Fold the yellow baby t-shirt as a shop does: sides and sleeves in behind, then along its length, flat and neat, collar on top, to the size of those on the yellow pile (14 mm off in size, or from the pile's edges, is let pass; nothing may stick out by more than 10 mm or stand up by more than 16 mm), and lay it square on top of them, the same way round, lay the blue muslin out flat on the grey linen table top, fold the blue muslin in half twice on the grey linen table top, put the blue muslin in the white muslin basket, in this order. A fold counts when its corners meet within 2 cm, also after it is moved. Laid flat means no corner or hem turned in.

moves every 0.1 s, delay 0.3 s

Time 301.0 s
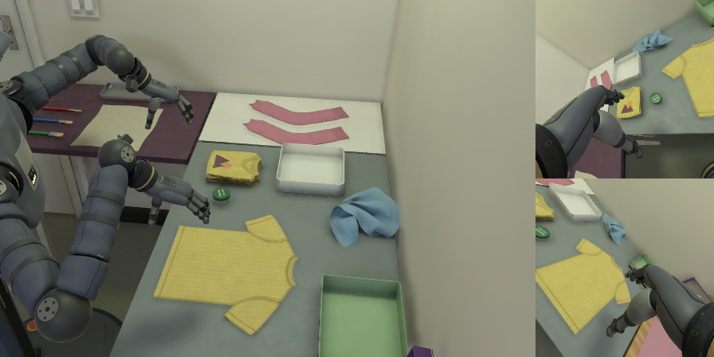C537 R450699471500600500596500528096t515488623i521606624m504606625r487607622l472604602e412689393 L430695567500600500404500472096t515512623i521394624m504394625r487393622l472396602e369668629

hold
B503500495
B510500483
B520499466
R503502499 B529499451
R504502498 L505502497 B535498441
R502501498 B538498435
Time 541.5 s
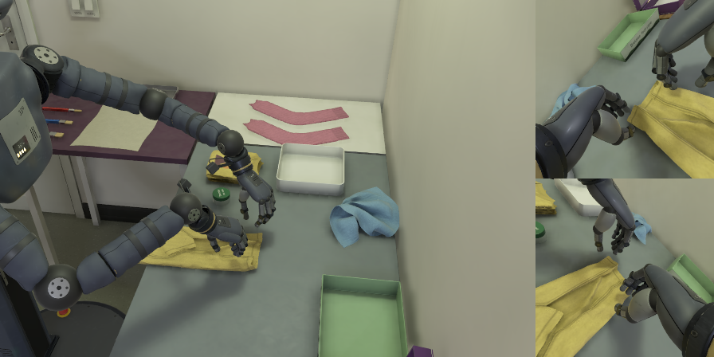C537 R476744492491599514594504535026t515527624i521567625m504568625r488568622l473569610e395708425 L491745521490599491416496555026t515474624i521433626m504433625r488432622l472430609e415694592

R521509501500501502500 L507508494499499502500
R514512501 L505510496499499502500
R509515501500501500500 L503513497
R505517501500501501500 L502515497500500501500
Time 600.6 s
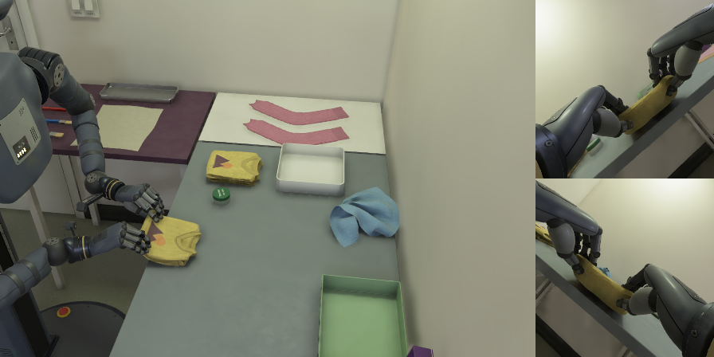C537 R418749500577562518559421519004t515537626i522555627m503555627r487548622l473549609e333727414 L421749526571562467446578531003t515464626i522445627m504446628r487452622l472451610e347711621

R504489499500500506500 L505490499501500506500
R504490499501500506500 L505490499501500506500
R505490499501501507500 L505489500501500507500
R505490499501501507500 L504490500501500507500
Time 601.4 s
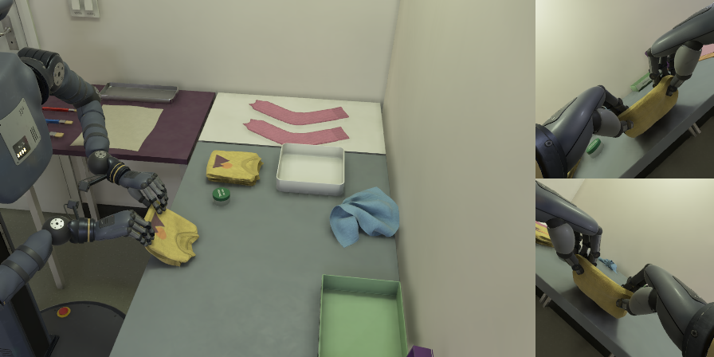C537 R421741500562576519574435517003t515537626i522555627m503555627r487548622l473549609e336727414 L424741526556576468431565533003t515464626i522445627m504446628r487452622l472451610e352707624

R505490500501500507500 L505490500501500506500
R505490500500500507500 L505490500501500506500
R505490499500500506500e517498500 L505490499501500507500
R506491499501500506500 L505491499501500507500
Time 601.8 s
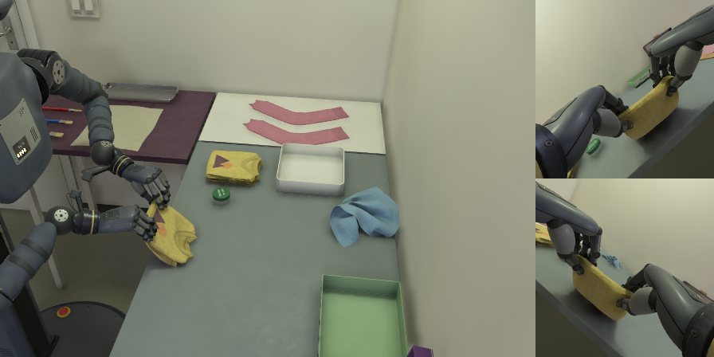C537 R423736499554582520581443516003t515537626i522555627m503555627r487548622l473549609e341728414 L426736526548582469425557533003t515464626i522445627m504446628r487452622l472451610e358705626

R506491499501500507500 L506491499501500507500
R506490499501500507500 L506490500501500507500
R506490499501500507500 L506490500501500507500
R506490499501500507500 L506490499501500507500
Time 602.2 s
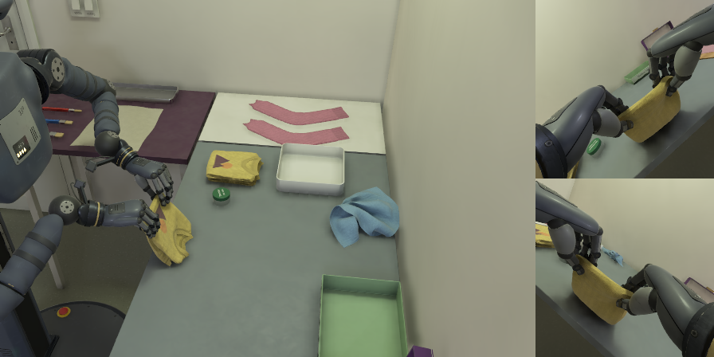C537 R425732499545587521586451515003t515537626i522555627m503555627r487548622l473549609e348727415 L428732525539587470419548534003t515464626i522445627m504446627r487452622l472451610e364703626

R507490499500500507500 L507490499501500507500
R507490499500500507500 L507490499500500507500
R507489499501500507500 L507490499500500506500
R507489499501500507500 L508489500501500506500
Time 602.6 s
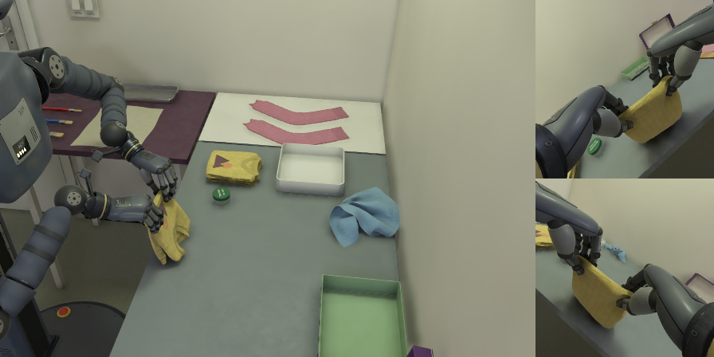C537 R427728499536591522591461515003t515537626i522555627m503555627r487548622l473549609e355727416 L430728525530591471415539535003t515464626i522445627m504446627r487452622l472451610e372701626

R508488499501500506500 L508488499501500507500
R509488499501500506500 L509488499501500506500
R510488498500500506500 L510488499501500506500
R510487499500500506500 L510487499501500506500
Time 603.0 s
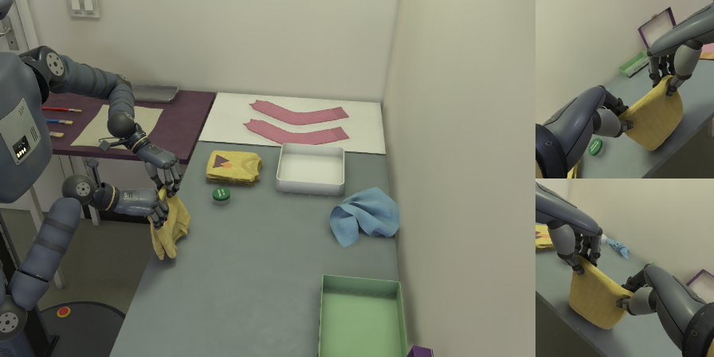C537 R430724499526594523594470515003t515537626i522555627m503555627r487548622l473549609e363725419 L433724525520594472411530535003t515464626i522445627m504446627r487452622l472451610e379699625

R510487499501500506500 L510487499501500506500
R509488499501500506500 L509488499500500506500
R507489499500500504500 L507489499500500504500
R505489499500500502500 L505489499500500502500
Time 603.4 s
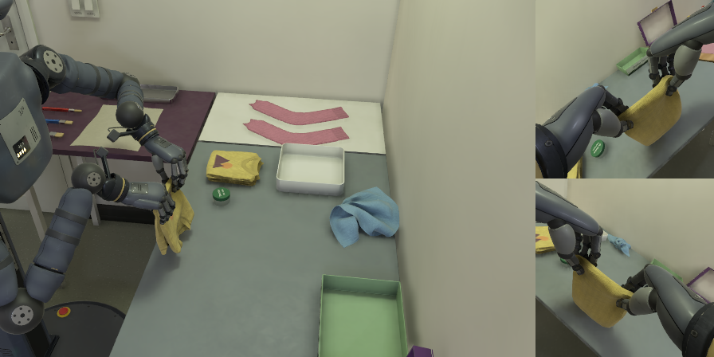C537 R434718498517595524597479515003t515537626i522555627m503555627r487548622l473549609e372723422 L437718524511596474409521535003t515464626i522445627m504446627r487452622l472451610e386696622

R504490499500500502500e511494501 L504490499500500501500
R504492499e510494500 L504492500500500501500
R504493499500500501500 L504492500500500501500
R503493500 L503493500
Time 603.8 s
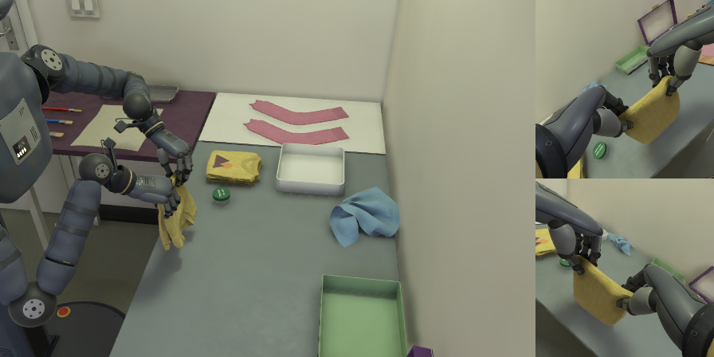C537 R437713498512596525598484515003t515537626i522555627m503555626r487548622l473549609e378721425 L440714524506596473408516535003t515464626i522445627m504446627r487452622l472451610e391694621

R502494500 L502494500501500501500
R501495500500500501500 L502496500
R501496499 L501497499500500501500
L501497500
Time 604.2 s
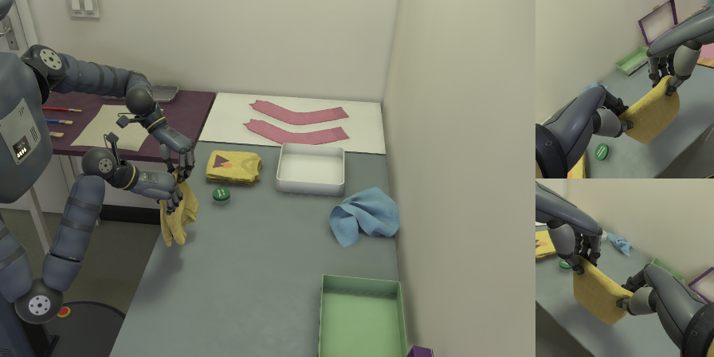C537 R439710498511596525598486515003t515537626i522555627m503555626r487548622l473549609e382719426 L441710524505596474408514535003t515464626i522445627m504446627r487452622l472451610e394693620

R501499500
hold
hold
hold
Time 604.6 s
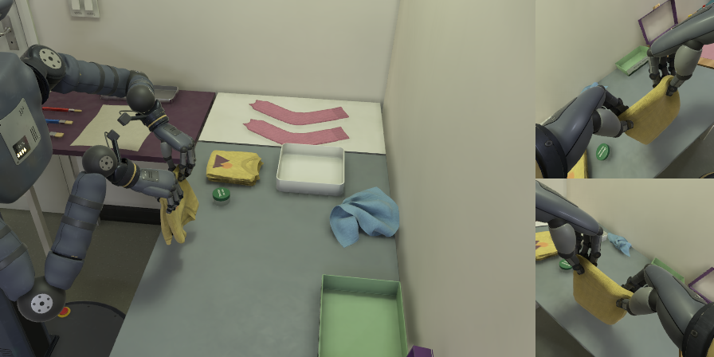C537 R439709498510596525598486515003t515537626i522555627m503555626r487548622l473549609e383718426 L442709524504597474407513535003t515464626i522445627m504446627r487452622l472451610e395692619

hold
hold
hold
hold
hold
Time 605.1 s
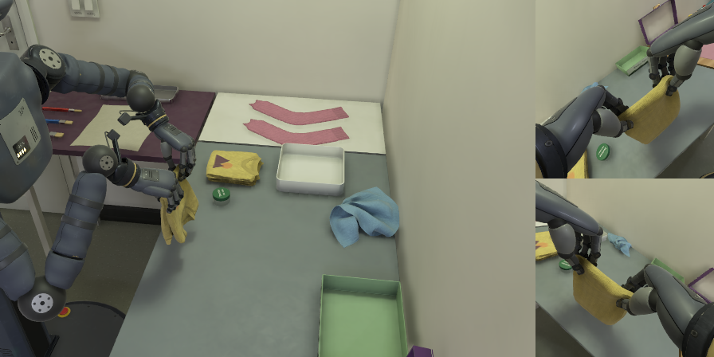C537 R439709498510596525598486515003t515537626i522555627m503555626r487548622l473549609e383718426 L442709524504597474407513535003t515464626i522445627m504446627r487452622l472451610e395692619

hold
hold
B502500505
B506500517
B511500532
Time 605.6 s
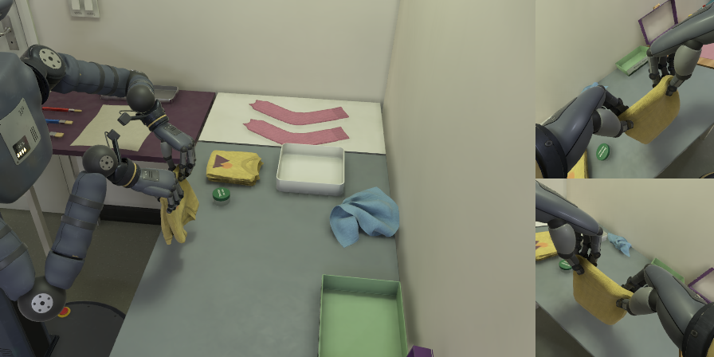C537 R439709498510596525598486515003t515537626i522555627m503555626r487548622l473549609e383718426 L442709524504597474407513535003t515464626i522445627m504446627r487452622l472451610e395692619

B516501546
R501500502 L501501502 B520501557
L500500502500499500500 B523501564
R500500501 B524502569
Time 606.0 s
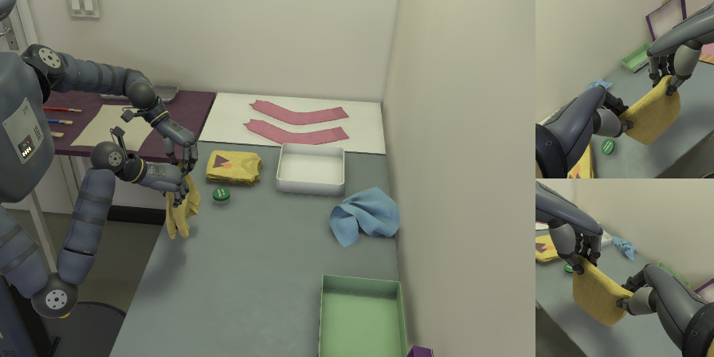C537 R443709505508596525597486521003t515537626i522555627m503555626r487548622l473549609e390718429 L444709531505597475405513529003t515464626i522445627m504446627r487452622l472451610e392692622

B525502572
L500500501 B524502568
B522501561
B519501553
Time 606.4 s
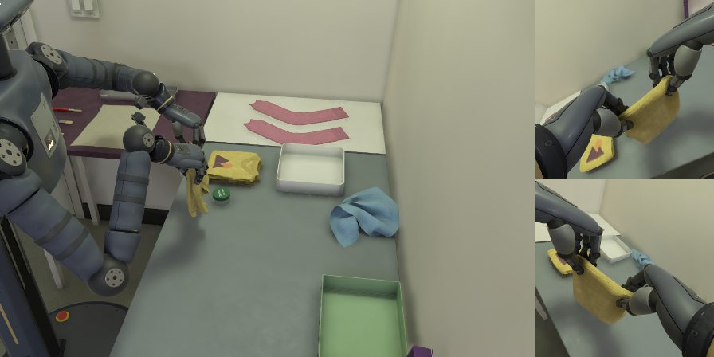C537 R451709529503596527590486541003t515537626i522555627m503555626r487548622l473549609e414718443 L447709555511597476401513508003t515464626i522445627m504446627r487452622l472451610e379692632

B515501544
L499499498 B510501531
B505500515
R500499497 L500499498
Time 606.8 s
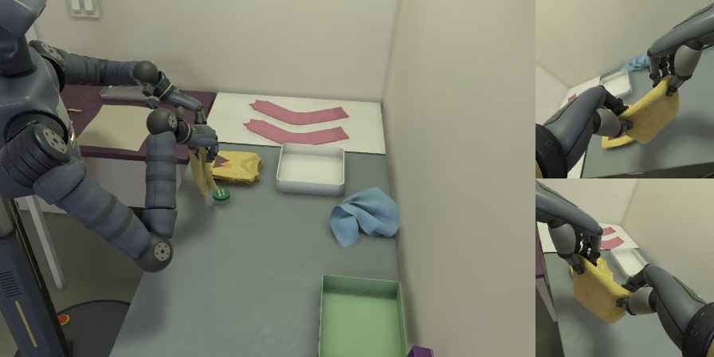C537 R455709551498596526581487556003t515537626i522555627m503555626r487548622l473549609e435718461 L446709576515597479401513490003t515464626i522445627m504446628r487452622l472451610e363692640

R500499497
hold
hold
hold
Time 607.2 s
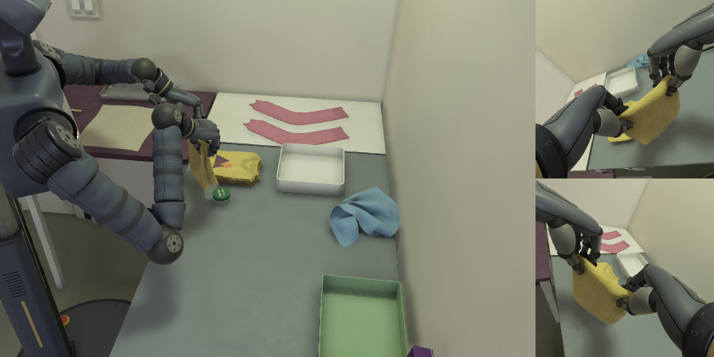C537 R455709556497596526579486560003t516537626i522555627m503555626r487548622l473549609e440718467 L445709581516597479402513486003t515464626i522445627m504446628r487452622l472451610e359693642

hold
hold
hold
hold
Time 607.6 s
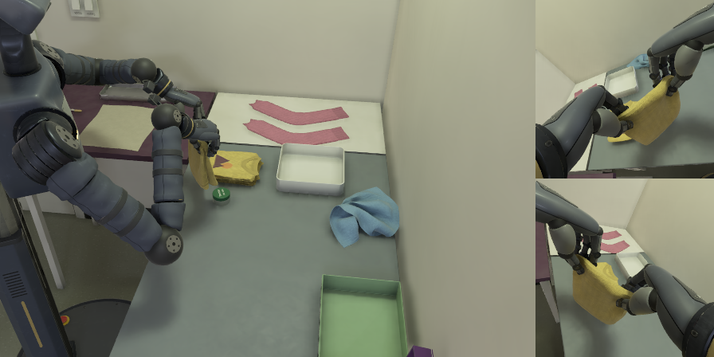C537 R455709556497596526579486560003t516537626i522555627m503555626r487548622l473549609e440718467 L445709581516597479402513486003t515464626i522445627m504446628r487452622l472451610e359693641

hold
hold
hold
hold
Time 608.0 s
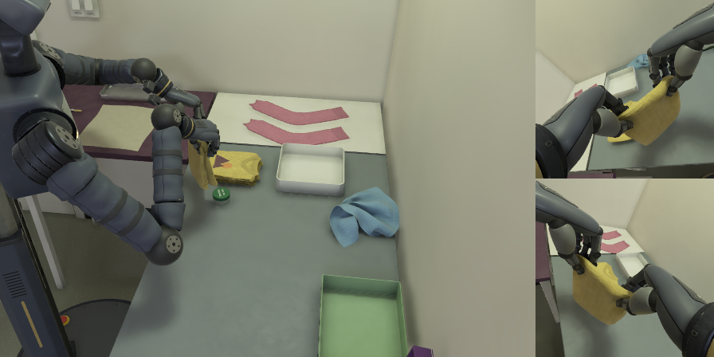C537 R455709556497596526579486560003t516537626i522555627m503555626r487548622l473549609e440718467 L445709580516597479402513486003t515464626i522445627m504446628r487452622l472451610e359693641

R501500500 L501500501
R502500502500501500500 L502500502500501500500
R503499503 L504499503
R503499503500501500500 L505499504500501500500
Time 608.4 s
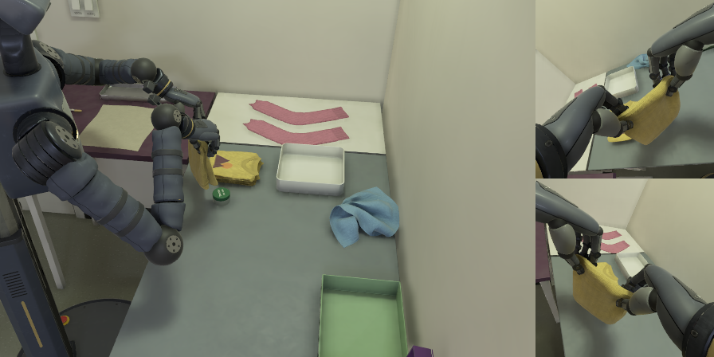C537 R455709556497596526579486560003t516537626i522555627m503555626r487548622l473549609e440718467 L445709580516597479402513486003t515464626i522445627m504446628r487452622l472451610e359693641

R504499503500502500500 L506499504500502500500
R505499504500502500500 L506499505500502500500
R506499506500502500500 L508498506500502500500
R507498507500503500500 L510498507500503500500
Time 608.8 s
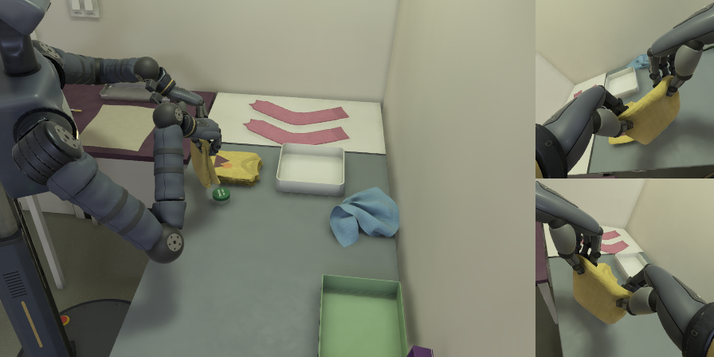C537 R456709557497596526580486558003t516537626i522555627m503555626r487548622l473549609e440718468 L447709582515597479402513488003t515464626i522445627m504446628r487452622l472451610e359692642

R509498507500504500500 L511498508500503500500
R510499507500504500500 L512499509500503500500
R510499508500504500500e509492505 L513499509500504499500
R511499509500504500500e514488502 L514498509500504499500
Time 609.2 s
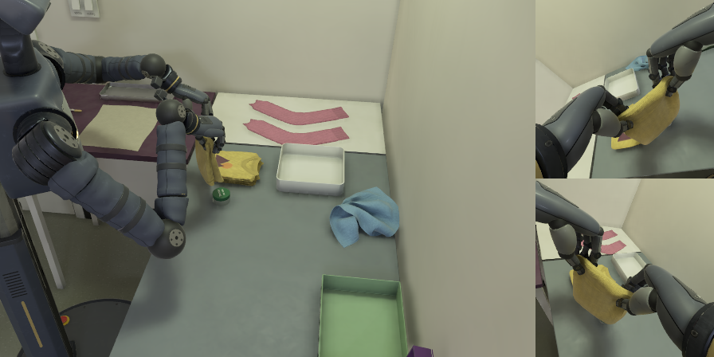C537 R459708560498596526582486555003t515537626i522555627m503555626r487548622l473549609e441717471 L451708585514597479401513492003t515464626i522445627m504446628r487452622l472451610e360691642

R512499509500504500500e511489504 L515498510500504500500
R511498509501504500500e510489504 L515499510500504500500
R511499509500504500500e512488503 L515499510500504500500
R512499508500505500500e510489505 L515500509500504500500
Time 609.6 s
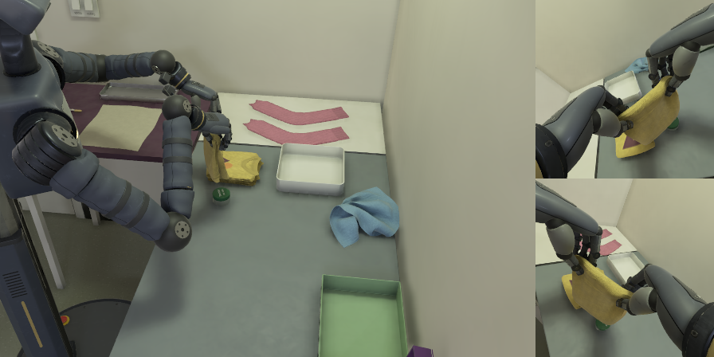C537 R464708564500596526586487550003t515537626i522555627m503555626r487548622l473549609e445714473 L457708589513597478401513498003t515464626i522445627m504446628r487452622l472451610e362690642

R512499508500505500500e509489505 L515500509499504500500
R512499509500504500500e511487504 L515499509499504500500
R512500509500504500500e508490505 L515499509500504500500
R512499508500505500500e503494508 L516499508500504499500
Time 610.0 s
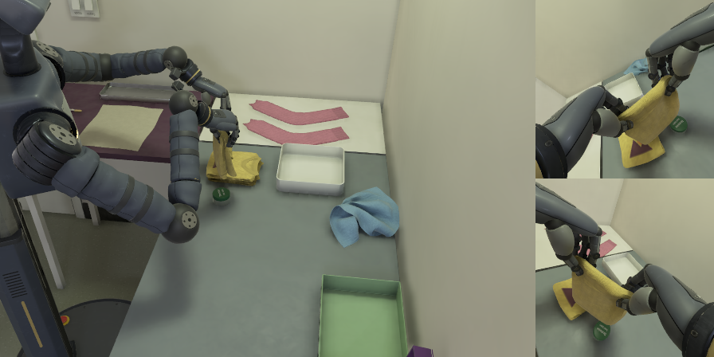C537 R469707568502596527589487543003t515537626i522555627m503555626r487548622l473549609e449709475 L463708593512597477401513504003t515464626i522445627m504446627r487452622l472451610e365689642

R512499508500504500500e501496509 L516500508500504499500
R512500508500504500500e501497508 L515500509500504500500
R512500508501505500500 L515499508500504500500
R512499508501505500500 L516500508500504500500
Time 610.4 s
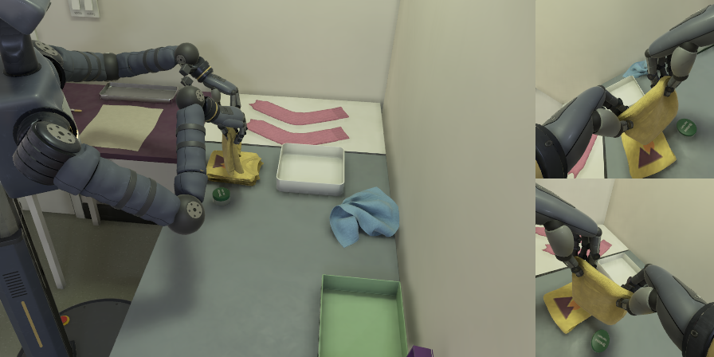C537 R475707572503596526592487537003t515537626i522555627m503555626r487548622l473549609e452704478 L470707597511596475401514511003t515464626i522445627m504446627r487452622l472451610e370688641

R512499507500504500500 L516500508500504500500
R512500507500504499500 L515500508500504500500
R513500508500505499500 L516500507501505499500
R514500508500505500500 L517500507501505499500
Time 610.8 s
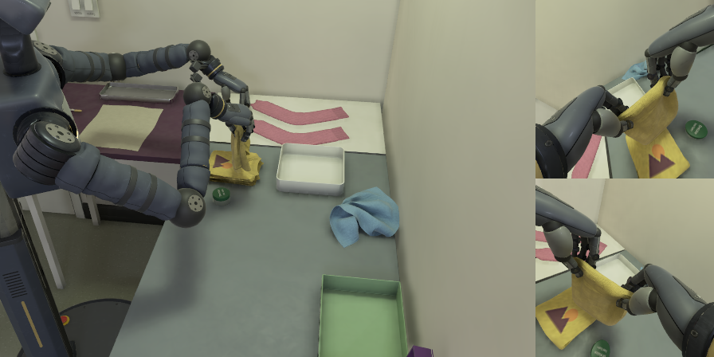C537 R480707575505596526594487531003t515537626i522555627m503555626r487548622l473549609e453703483 L477707601509596474402513517003t515464626i522445627m504446627r487452622l472451610e375687639

R514501508500505500500 L518500507500504500500
R515502508500505500500 L519500508500504500500
R514501508500505500500 L518501508500504500500
R513501506500505500500 L517501507500504500500
